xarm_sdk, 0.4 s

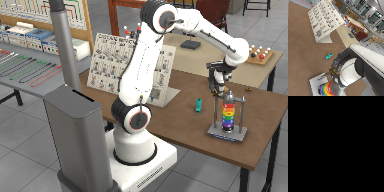R 581 -12 229, -1 0 -100, 56 83 0, 15, tips 14 49 175, 35 88 178, 8 83 177, -14 60 80, -31 59 72. Base. Camera -611 -814 1083, 58 63 -52, 71 -70 -7
arm.set_servo_cartesian([580.8, -11.9, 229.1, -179.9, -0.4, 146.2])
arm.set_gripper_position(93)
arm.move_thumb(14.2, 49.3, 175.2)
arm.move_index(34.5, 87.7, 178.1)
arm.move_middle(8.3, 83.3, 176.8)
arm.move_ring(-14.4, 59.7, 79.8)
arm.move_little(-31.2, 59.5, 72.4)
base.move(0.0, 0.0, 0.0)

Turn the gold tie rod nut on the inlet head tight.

arm.set_servo_cartesian([578.7, -10.9, 229.2, -180.2, -0.2, 141.4])
arm.set_gripper_position(1)
arm.move_thumb(29.5, 68.2, 169.3)
arm.move_index(31.5, 75.3, 173.9)
arm.move_middle(8.3, 77.3, 173.8)
arm.move_ring(-14.7, 60.4, 79.6)
arm.move_little(-30.4, 58.9, 72.8)
base.move(0.0, 0.1, 0.0)
